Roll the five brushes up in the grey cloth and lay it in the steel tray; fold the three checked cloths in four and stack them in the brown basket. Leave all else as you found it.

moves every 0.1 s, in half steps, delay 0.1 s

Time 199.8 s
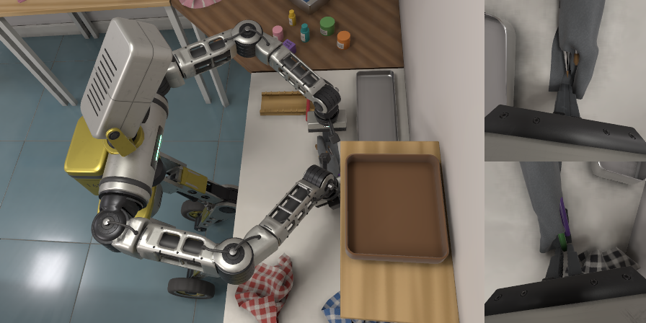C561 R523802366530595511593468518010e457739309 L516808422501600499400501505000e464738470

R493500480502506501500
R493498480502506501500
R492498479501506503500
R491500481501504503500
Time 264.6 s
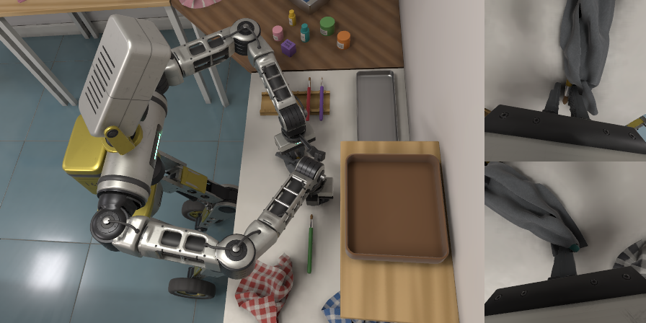C561 R504808369504600501599496490000e458742312 L492808410500600500408500462019e462740474

L500504500500500500497
hold
L502504501500500500497
hold
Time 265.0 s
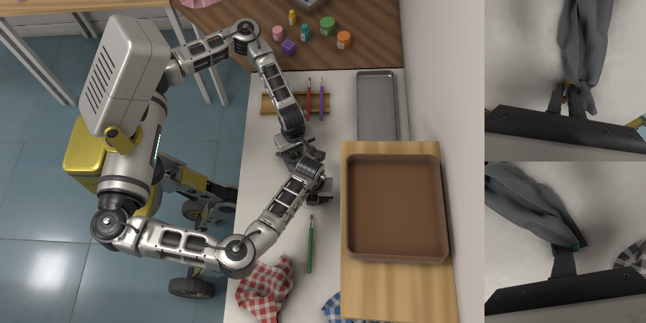C561 R504808369504600501599496490000e458742312 L492808409500600500408500462013e462740474

L502504501500500500497
hold
hold
hold
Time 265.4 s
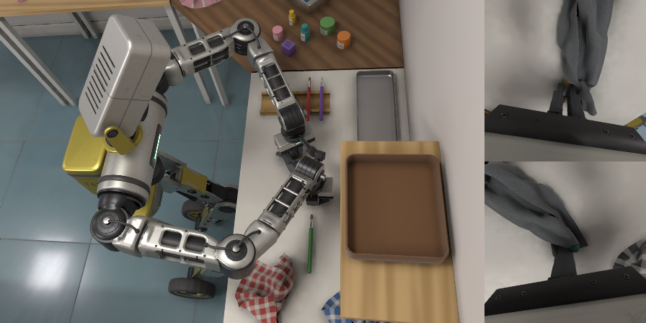C561 R504808369504600501599496490000e458742312 L492808409500600500408500462009e462740474

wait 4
L502502501
L502500501
L501498503
L500496504
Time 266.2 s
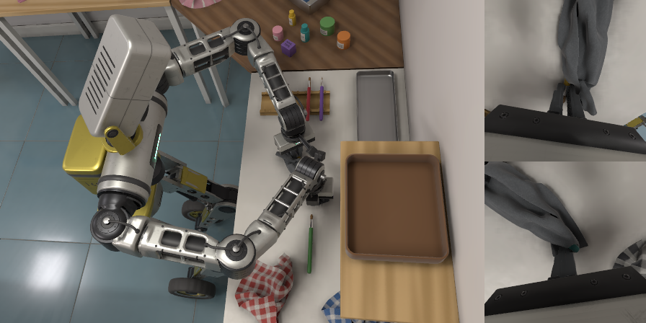C561 R504808369504600501599496490000e458742312 L492808410500600500408500462009e462740474

L499494506
L498494508
L497494512
L496496514
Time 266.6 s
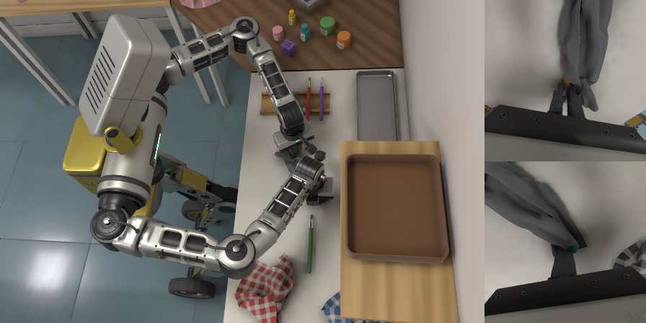C561 R504808369504600501599496490000e458742312 L491807411500600500408500462009e461739475

L495496513
L494496515
L495498516
L495498516
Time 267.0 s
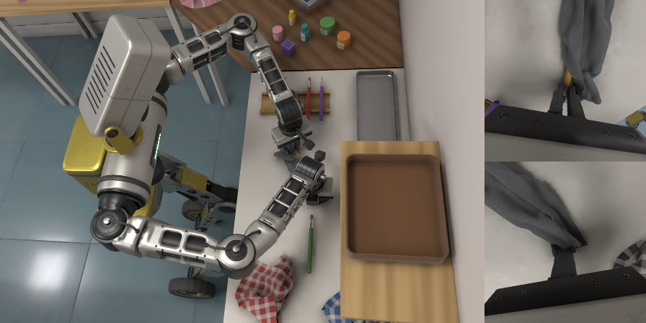C561 R504808369504600501599496490000e458742312 L490806414500600500408500462009e460739478

L493498517
L493498517
L494498515
L494498515
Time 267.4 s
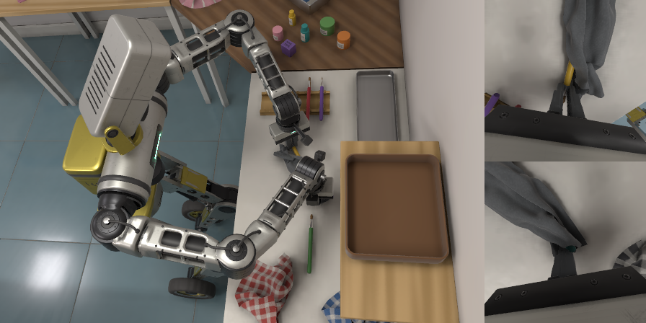C561 R504808369504600501599496490000e458742312 L488806418500600500408500462009e457738482

L495498516
L495498516
L494498515
L494498515
